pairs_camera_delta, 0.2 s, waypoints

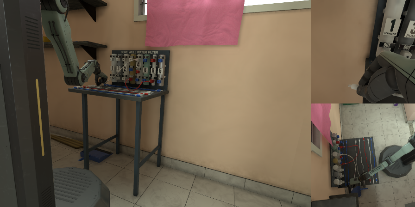R -522 -179 1524, -39 74 54, 59 -25 77, 0, tips 20 47 148, 22 66 149, 8 53 83, -13 49 75. Base. Camera 887, 5 -98 -20

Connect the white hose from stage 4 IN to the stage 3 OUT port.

position x=-2 y=+1 z=+2 rotation rx=+0.2 ry=-0.1 rz=+0.1 grip=+1 thumb thumb_x=-1 thumb_y=-5 thumb_z=+1 index index_x=-1 index_y=+3 index_z=+1 middle middle_x=+0 middle_y=+0 middle_z=+3 ring ring_x=+0 ring_y=+0 ring_z=+5 | base forward=+0 left=+0 turn_left=+0.0
